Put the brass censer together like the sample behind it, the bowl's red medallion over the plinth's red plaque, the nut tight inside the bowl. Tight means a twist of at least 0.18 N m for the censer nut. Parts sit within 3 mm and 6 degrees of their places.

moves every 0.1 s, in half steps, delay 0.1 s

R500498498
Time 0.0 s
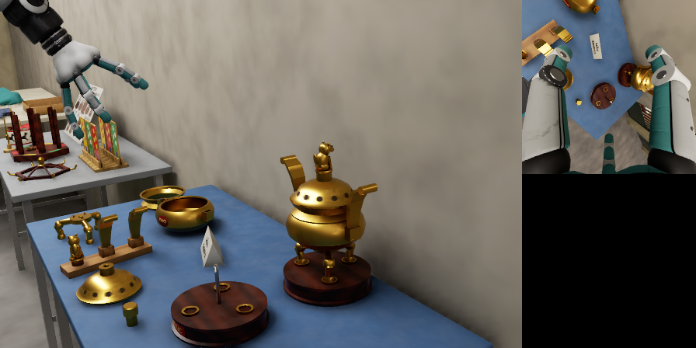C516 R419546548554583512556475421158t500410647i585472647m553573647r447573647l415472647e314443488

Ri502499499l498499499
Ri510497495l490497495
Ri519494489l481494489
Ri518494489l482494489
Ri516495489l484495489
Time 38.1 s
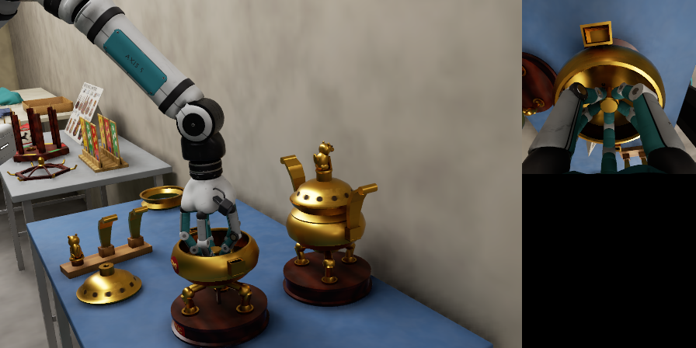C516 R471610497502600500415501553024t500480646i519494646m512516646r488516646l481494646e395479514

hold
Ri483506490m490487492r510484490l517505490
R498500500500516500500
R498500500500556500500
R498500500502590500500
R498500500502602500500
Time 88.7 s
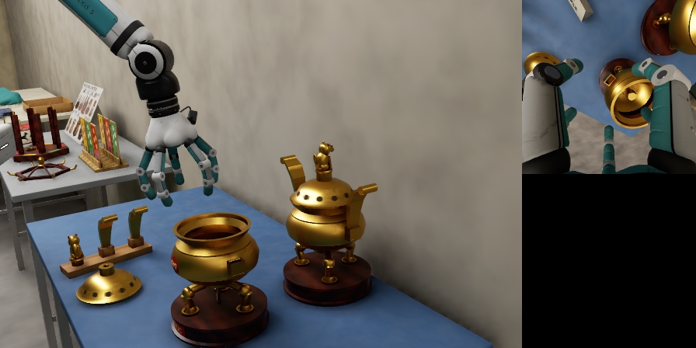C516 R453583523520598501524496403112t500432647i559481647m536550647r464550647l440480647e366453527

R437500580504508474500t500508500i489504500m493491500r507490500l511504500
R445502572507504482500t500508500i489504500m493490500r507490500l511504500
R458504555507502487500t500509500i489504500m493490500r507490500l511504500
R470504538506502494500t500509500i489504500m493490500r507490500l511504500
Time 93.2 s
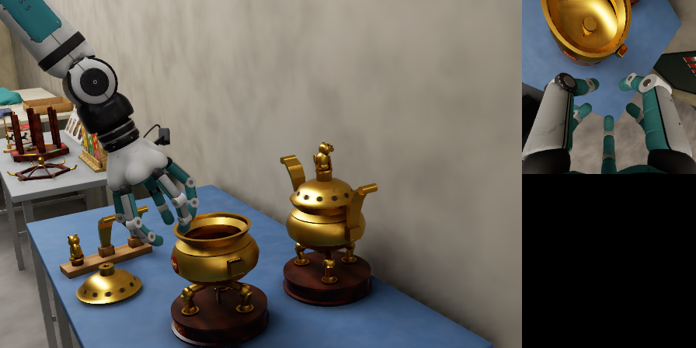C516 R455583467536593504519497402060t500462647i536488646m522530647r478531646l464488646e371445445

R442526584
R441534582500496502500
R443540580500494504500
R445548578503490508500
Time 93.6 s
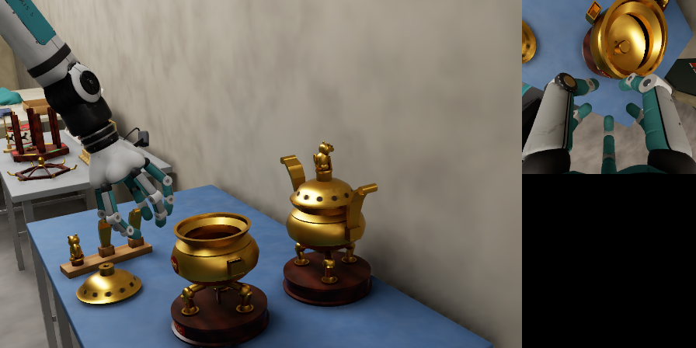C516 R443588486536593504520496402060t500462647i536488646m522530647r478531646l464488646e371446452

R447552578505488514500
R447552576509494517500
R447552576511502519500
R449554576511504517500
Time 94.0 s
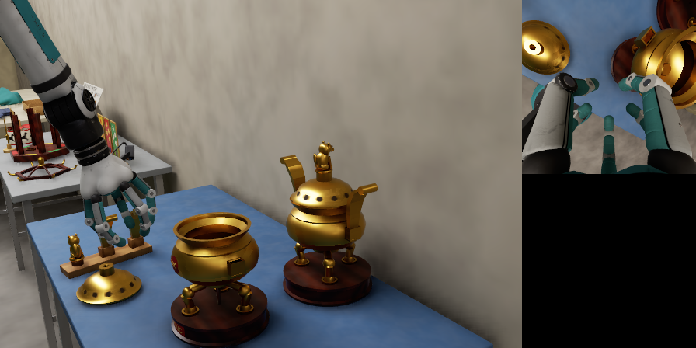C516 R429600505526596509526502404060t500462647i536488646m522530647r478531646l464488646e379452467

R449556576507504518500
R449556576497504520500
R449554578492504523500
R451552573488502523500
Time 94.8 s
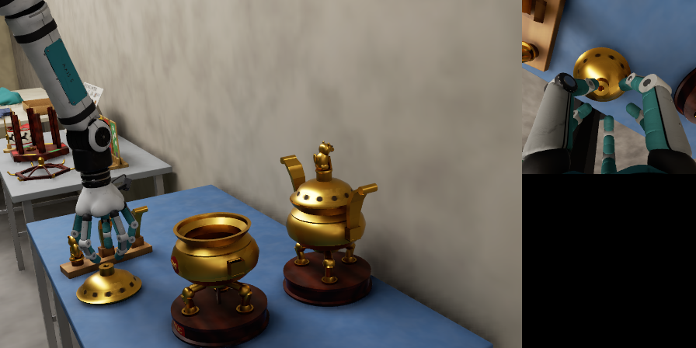C516 R409623535500600499523499403060t500462647i536488646m522530647r478531646l464488646e384470494

R496502500
hold
R500498498500500500500
hold
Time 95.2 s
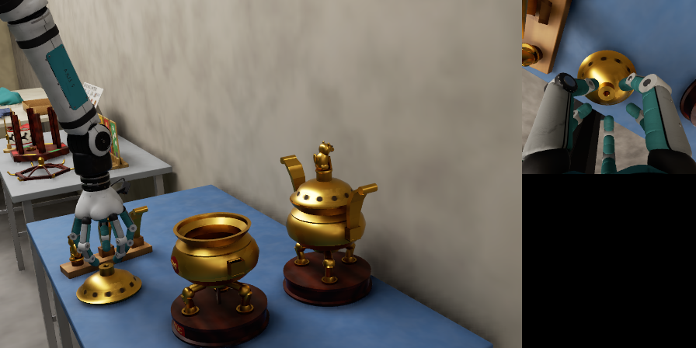C516 R408624536500600500523500403060t500462647i536488646m522530647r478531646l464488646e384471495

R500500500t500502500i499500500m499499500r501499500l501501500
R496508500t500506500i496501500m497496500r503497500l504502500
R494516500
R494524500t500505500i496501500m497496500r503496500l505501500
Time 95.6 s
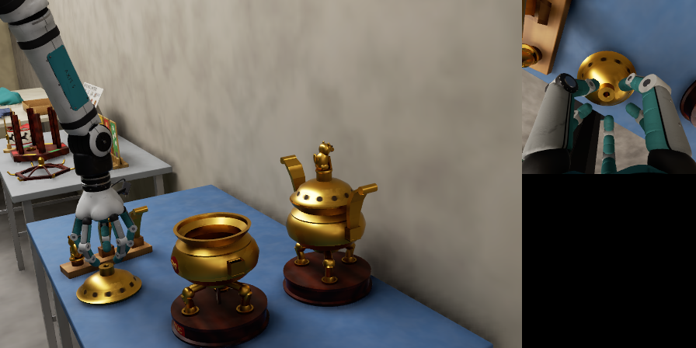C516 R408625536500600500523500403054t500466647i534489646m521528647r479529646l466489646e385472496

R496530498t500501500i499500500m499499500r500499500l501500500
R498528498t500507497i491503497m494492497r505492497l509503497
R498520498t500501500i499500500m499499500r500499500l501500500
R498510498t500503499i497501499m498497499r502498499l503501499
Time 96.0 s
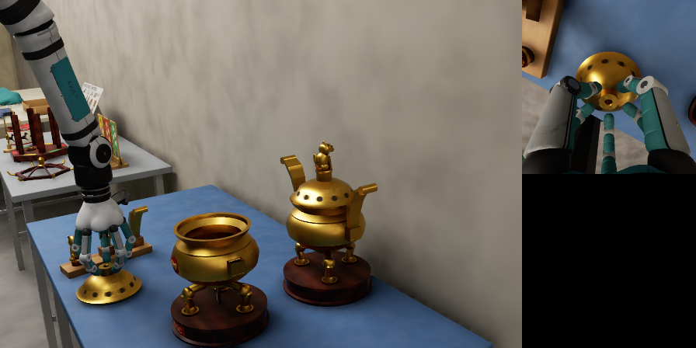C516 R407632536500600500523500403042t500471645i528491645m517523645r482524645l472491645e386477499

Rt500497501i502500501m502502501r499502501l498499501
Ri501500501m501502501r500501501
hold
Rl499500501
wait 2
R500498496
hold
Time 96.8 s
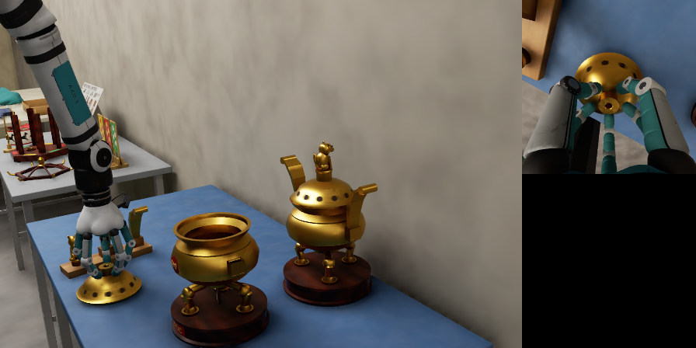C516 R407633536500600500523500403046t500469646i530490647m518525647r482525646l470490647e386477499

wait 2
Rt500503500i497501500m498497500r502497500l504501500
Rt500506500i494502500m496494500r504495500l507502500
Rt500509500i491503500m494492500r505492500l510503500
Rt500510500i489503500m494491500r506491500l511503500
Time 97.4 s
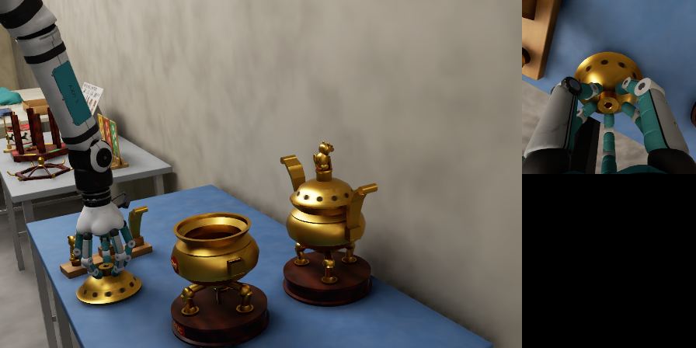C516 R407633536500600500523500403038t500473646i526492647m515521647r484522647l474492647e386477499

Rt500511500i489503500r506491500
Rt500505497i492503495m495493495r505493495l510503494
Rt500513491i480506486m488483486r513482486l522507485
Rt500520485i471509477m482475477r519474476l531510476
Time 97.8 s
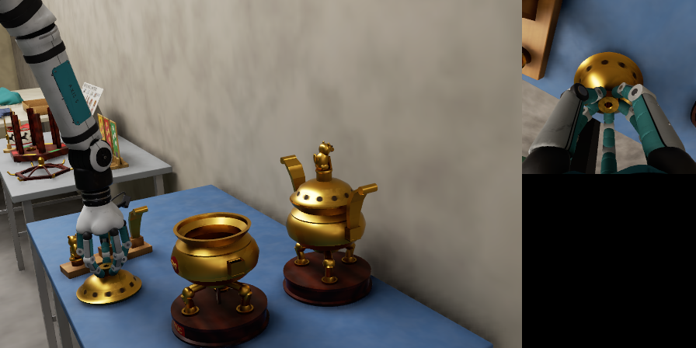C516 R407632536500600500523500403026t500479648i520494648m512517647r487518648l479493648e386477499

R500490498t500516490i477508484m486481485r515480484l525508483
R502474498m486482486
R502448496t500518489i474509482m484480483r516478482l528508481
R502420496500498500500t500520487i471510479m482477480r518476479l531508478
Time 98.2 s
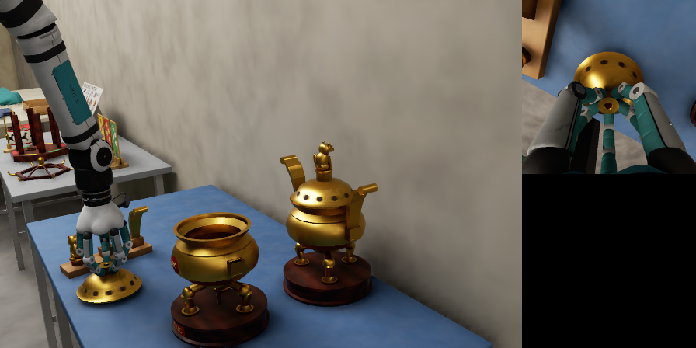C516 R408630536500600500523500403024t500480645i519493646m512515645r488516646l480494646e385473497

R504398496500496500500t500523485i468511475m480475476r520473475l534509474
R506390494500492500500
R511390491500488500500i469510476m480475477
R519392487498484500500t500522485
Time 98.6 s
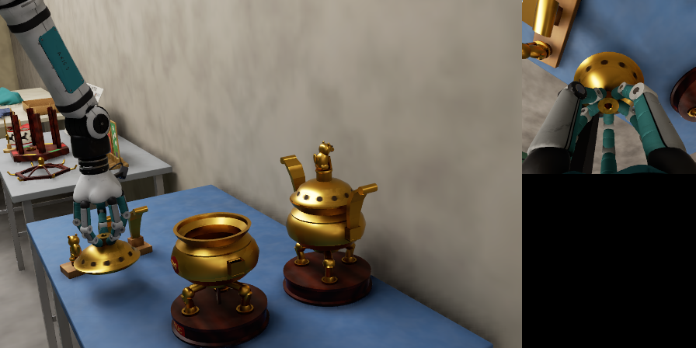C516 R409612535500600500527500404023t500480645i519494645m511515645r488516646l480494646e380463487

R531396480500484500500
R540404473500484500500
R552416464500482500500
R563428460500482500500
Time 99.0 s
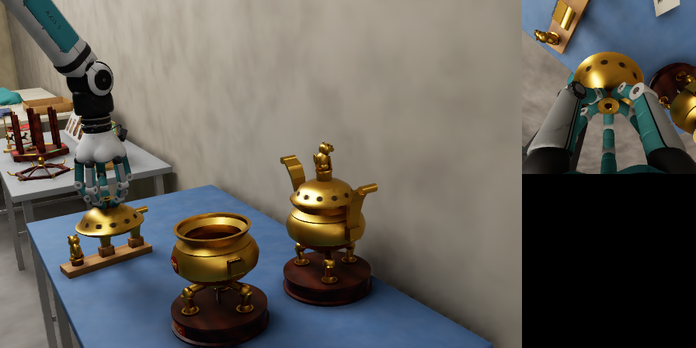C516 R415590531500600500538500407023t500480645i519494645m511515645r488516646l480494646e375453473

R575442453498482500500
R581456448498482500500
R585466446500482500500
R586472444500484498500
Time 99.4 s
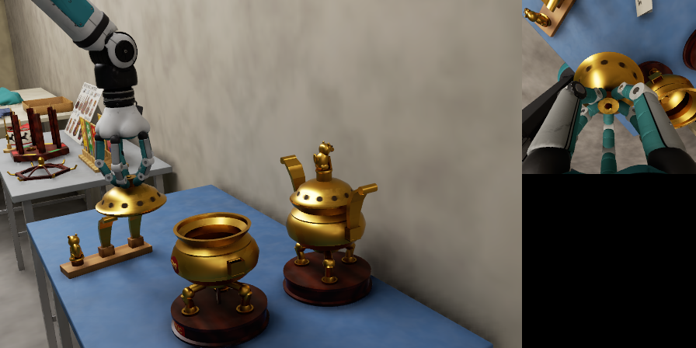C516 R434578520499600500552500415023t500480645i519494645m511515645r488516646l480494646e378451464

R586478444500484498500
R584480444500482500500m480476477r521474475l534508474
R584482444500484498500
R584486444498486498500
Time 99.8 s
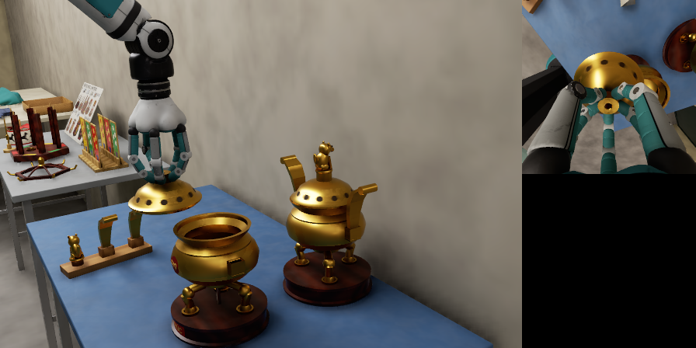C516 R453574508499600500563501422023t500480645i519494645m511515645r488516645l480494646e385452461

R579498449498490498500
R567512455500494500500
R546522467
R521524483
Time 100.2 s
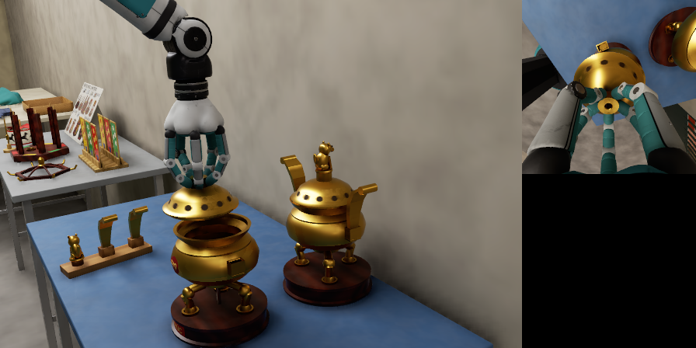C516 R468575499499600500568500426023t500480645i519494645m511515645r488516645l480494646e393456460

R504516494500500498500
R498502498
hold
hold
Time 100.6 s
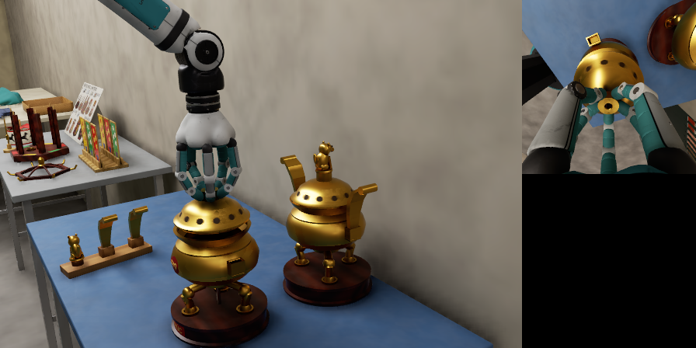C516 R472580497499600500568500427023t500480645i519494645m511515645r488516645l480494646e397458461

R498496498t500522486m480476478l534507474
R498502500
R496504502498502498500
R498504500
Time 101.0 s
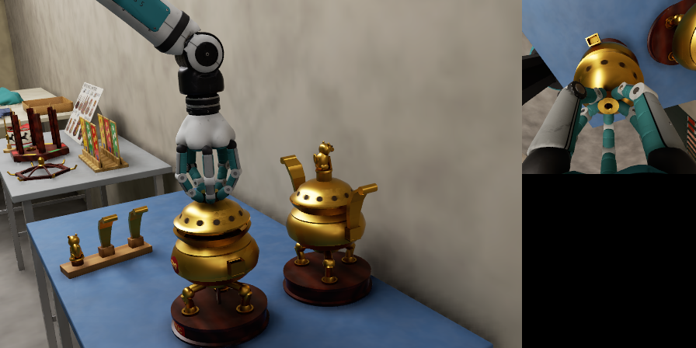C516 R472581497500600499568500426023t500480645i519494645m511515645r488516645l480494646e397458461

R498504498
R498504496
R498504496
R498502498
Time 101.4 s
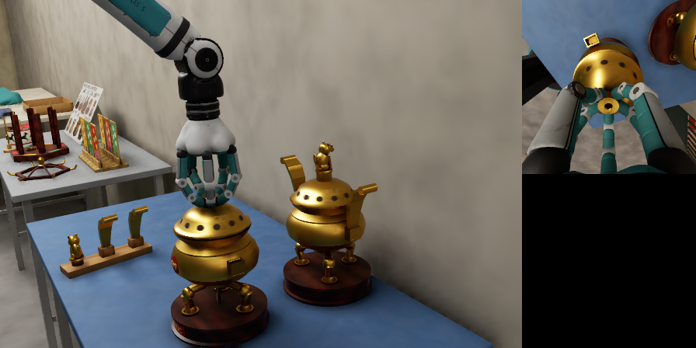C516 R472584497500600499567499426023t500480645i519493645m511515645r488516645l480494646e398459462

R498500498
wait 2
R498498498t500515491i478507486m486484487r515482485l524505485
R498496498t500504498i494502497m496496497r504495497l506501497
R498494498t500499500i501500500m501500500r500500501l500500501
R498492498r500500499l500500499
